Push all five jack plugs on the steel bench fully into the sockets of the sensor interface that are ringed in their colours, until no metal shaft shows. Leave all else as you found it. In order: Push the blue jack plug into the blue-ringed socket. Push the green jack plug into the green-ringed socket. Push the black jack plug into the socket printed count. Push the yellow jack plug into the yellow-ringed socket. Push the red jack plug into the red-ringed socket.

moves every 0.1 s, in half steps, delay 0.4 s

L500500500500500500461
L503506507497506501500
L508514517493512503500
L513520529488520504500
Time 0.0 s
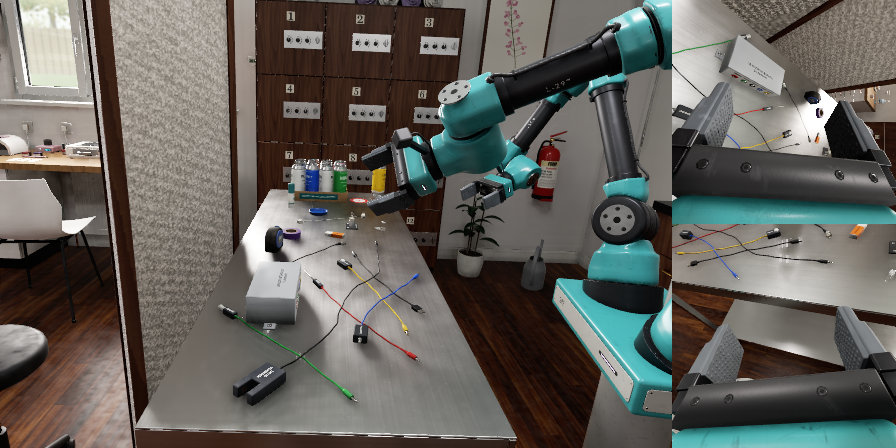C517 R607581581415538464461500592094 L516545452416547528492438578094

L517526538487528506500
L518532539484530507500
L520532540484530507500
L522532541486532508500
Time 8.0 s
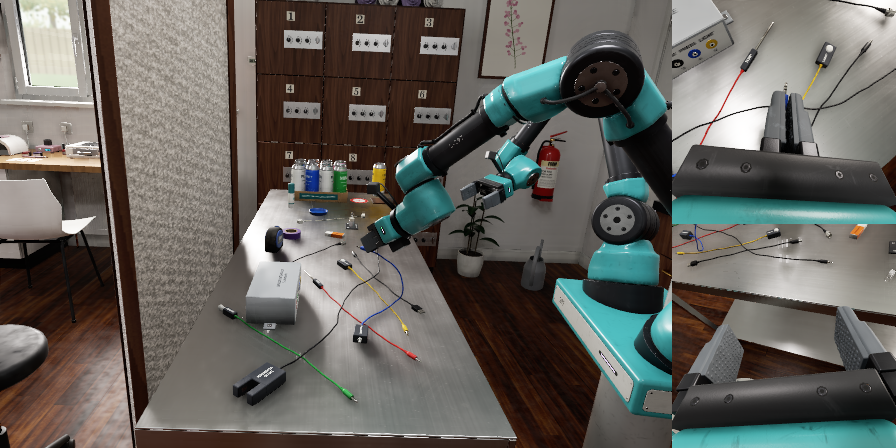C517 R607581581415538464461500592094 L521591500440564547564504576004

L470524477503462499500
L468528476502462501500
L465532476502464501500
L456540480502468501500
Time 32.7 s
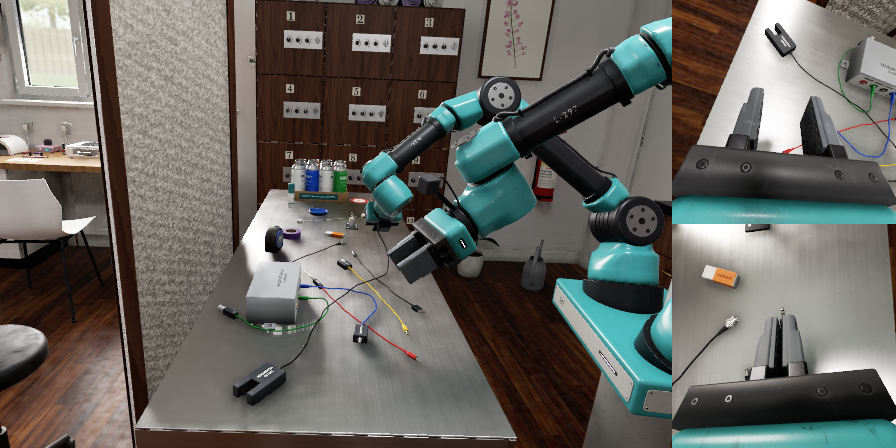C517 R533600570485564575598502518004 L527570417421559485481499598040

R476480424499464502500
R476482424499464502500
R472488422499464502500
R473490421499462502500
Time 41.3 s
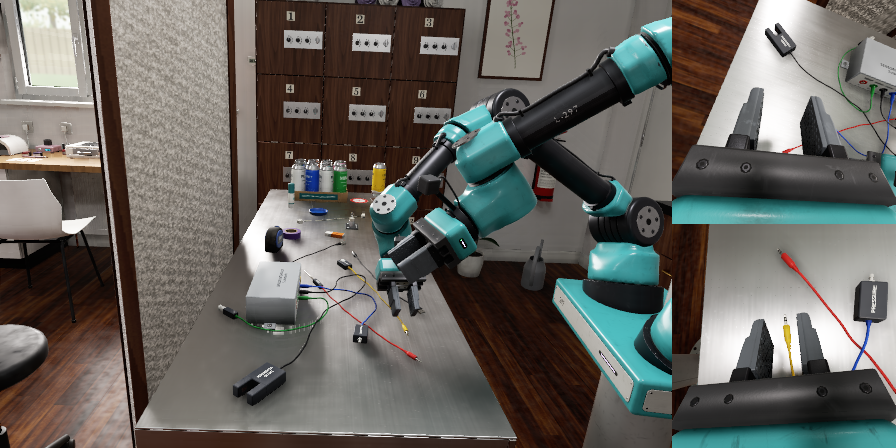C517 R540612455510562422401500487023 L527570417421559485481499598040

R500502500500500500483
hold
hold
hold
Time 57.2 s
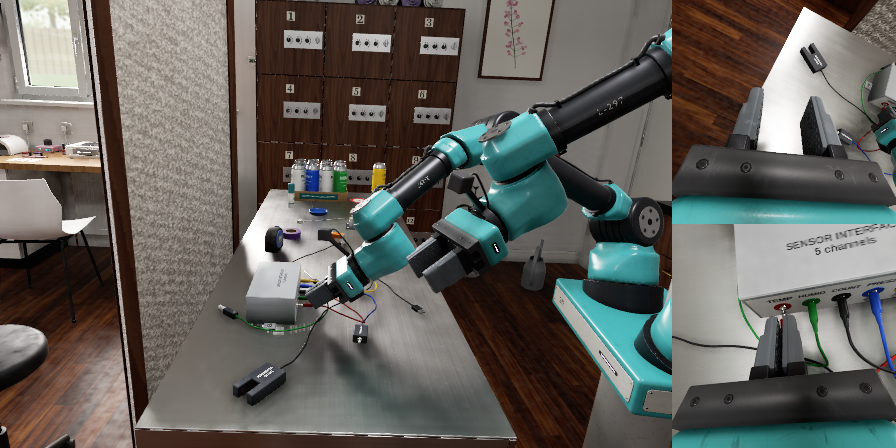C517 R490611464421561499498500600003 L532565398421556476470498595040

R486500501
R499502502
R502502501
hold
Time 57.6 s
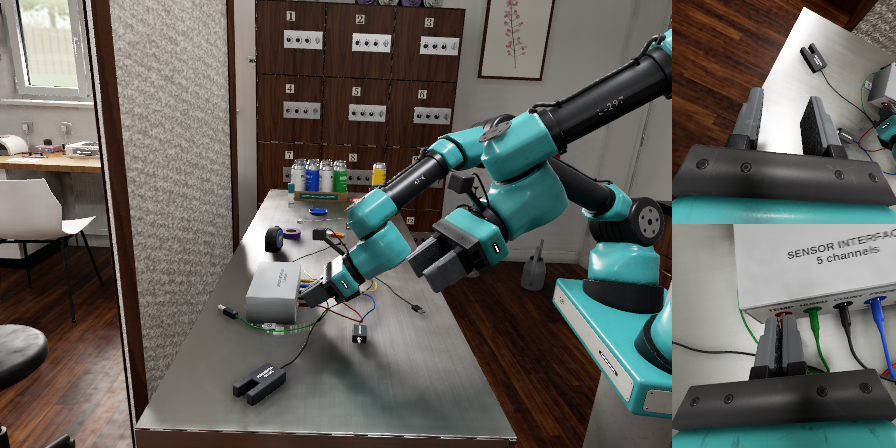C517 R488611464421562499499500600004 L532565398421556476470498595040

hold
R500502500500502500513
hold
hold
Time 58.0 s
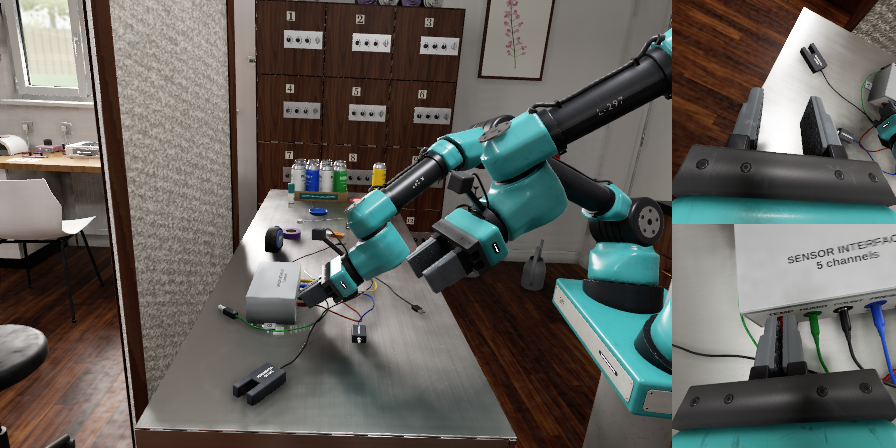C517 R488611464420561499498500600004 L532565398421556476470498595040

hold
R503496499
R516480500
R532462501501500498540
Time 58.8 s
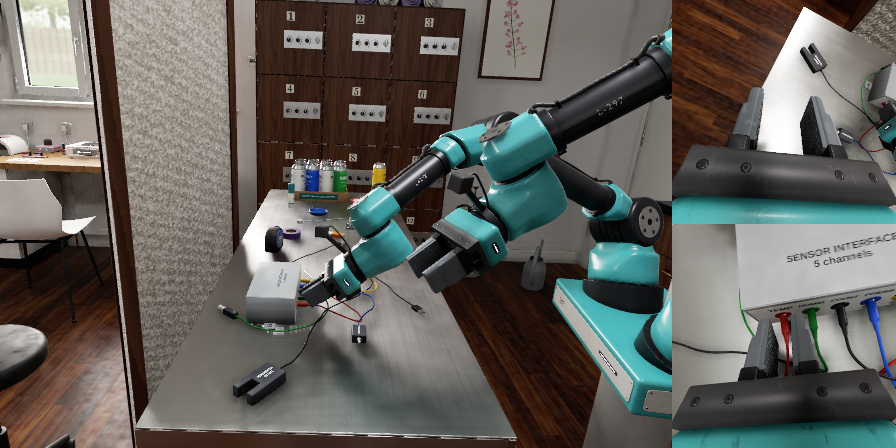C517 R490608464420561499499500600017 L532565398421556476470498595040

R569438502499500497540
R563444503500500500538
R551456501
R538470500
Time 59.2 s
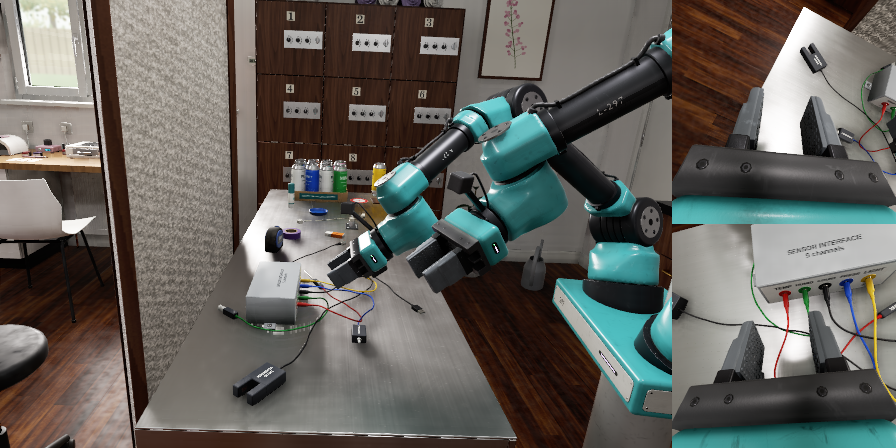C517 R504594464421561499499500600052 L532565398421556476470498595040

R521484501
hold
hold
hold
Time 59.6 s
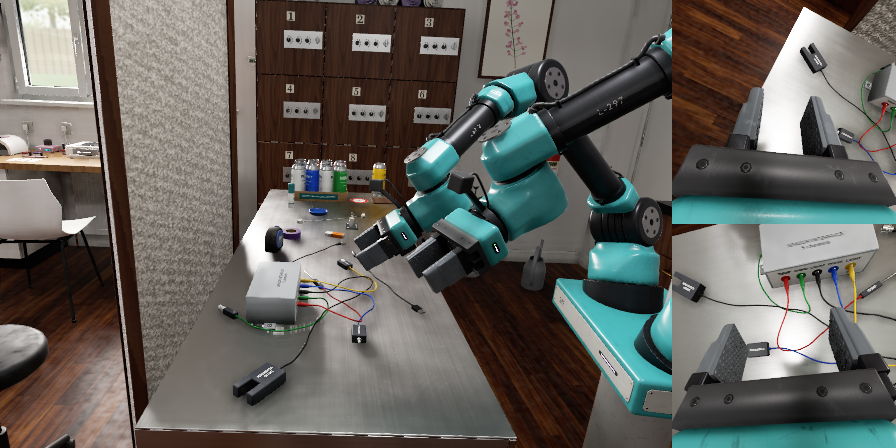C517 R516583464421561499499500600088 L532565398421556476470498595040

hold
hold
hold
hold
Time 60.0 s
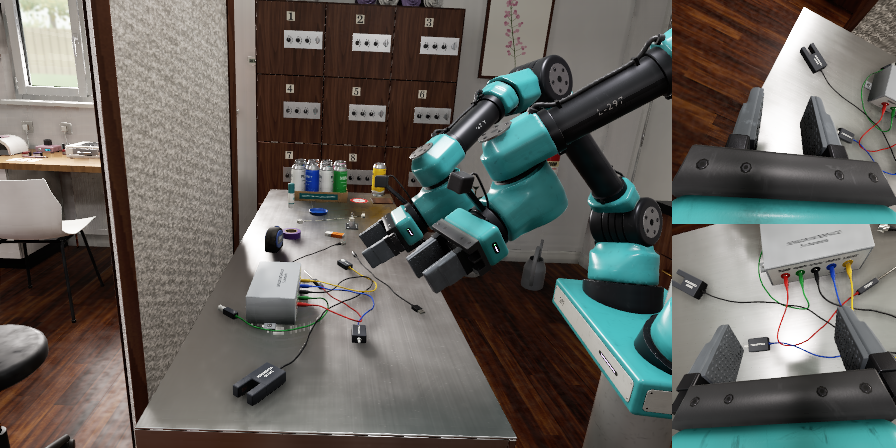C517 R518582464421561499499500600094 L532565398421556476470498595040

hold
hold
hold
hold
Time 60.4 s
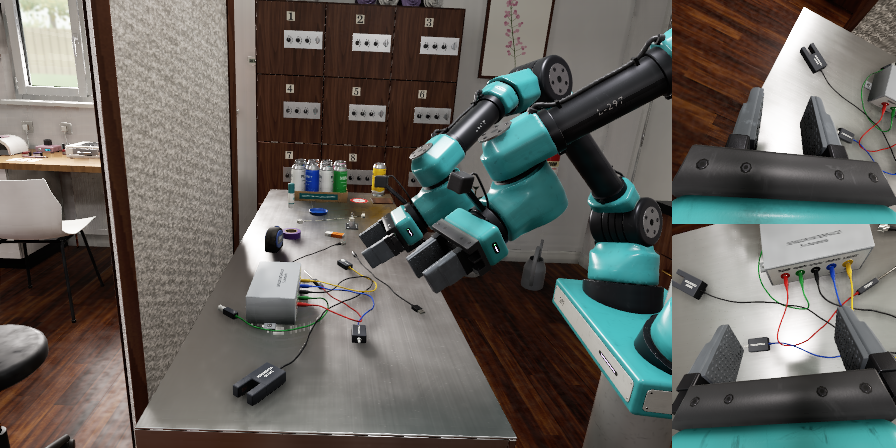C517 R518582464421561499499500600094 L532565398421556476470498595040

hold
hold
hold
hold
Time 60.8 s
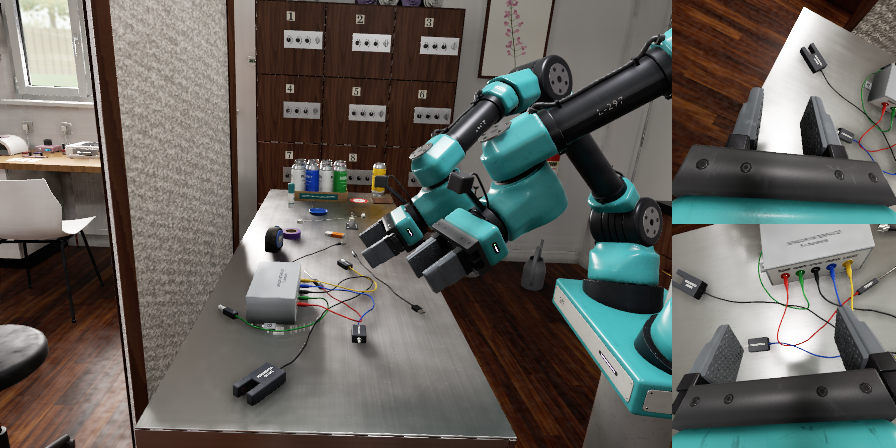C517 R518582464421561499499500600094 L532565398421556476470498595040

done
